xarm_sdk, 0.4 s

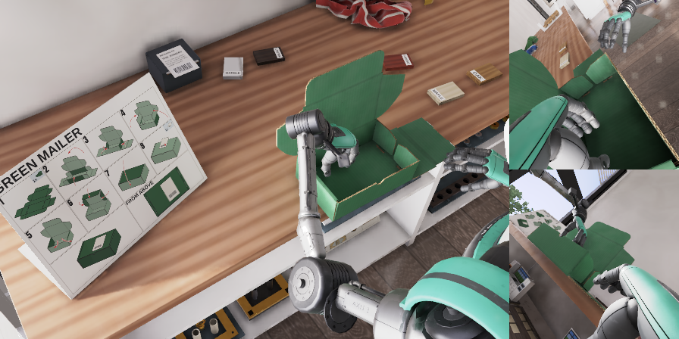R 292 -342 842, 74 35 -57, 45 37 81, 96, tips 15 -9 124, 21 102 126, 4 102 126, -12 102 122, -27 101 104. L 478 -86 931, 2 1 -100, 13 99 1, 40, tips 15 -19 124, 21 -74 125, 4 -74 125, -12 -75 121, -28 -77 109. Base. Camera 18 594 1924, 46 -42 -78, -68 -73 -1
right.set_servo_cartesian([292.2, -342.0, 842.0, 125.1, 6.9, 120.3])
right.set_gripper_position(847)
right.move_thumb(14.8, -8.8, 123.8)
right.move_index(21.3, 101.8, 125.5)
right.move_middle(4.1, 102.0, 125.5)
right.move_ring(-12.2, 102.4, 121.6)
right.move_little(-27.2, 100.7, 104.2)
left.set_servo_cartesian([477.9, -85.9, 930.7, 179.2, 0.9, 172.5])
left.set_gripper_position(355)
left.move_thumb(14.7, -19.3, 124.4)
left.move_index(21.0, -74.4, 125.4)
left.move_middle(3.6, -74.2, 125.4)
left.move_ring(-12.4, -74.6, 121.2)
left.move_little(-27.7, -77.0, 109.4)
base.move(0.0, 0.0, 0.0)

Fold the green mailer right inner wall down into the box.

right.set_servo_cartesian([316.5, -342.6, 765.3, 109.3, 0.2, 105.5])
right.set_gripper_position(845)
right.move_thumb(14.8, -9.0, 124.6)
right.move_index(21.3, 102.3, 125.6)
right.move_middle(4.2, 102.2, 125.5)
right.move_ring(-12.2, 102.5, 121.5)
right.move_little(-27.4, 101.5, 104.0)
left.set_servo_cartesian([476.3, -92.2, 866.4, 179.4, 1.2, 172.6])
left.set_gripper_position(354)
left.move_thumb(14.8, -19.0, 124.4)
left.move_index(20.9, -73.9, 125.4)
left.move_ring(-12.4, -74.7, 121.2)
left.move_little(-27.7, -77.2, 109.4)
base.move(0.1, 0.0, 0.0)
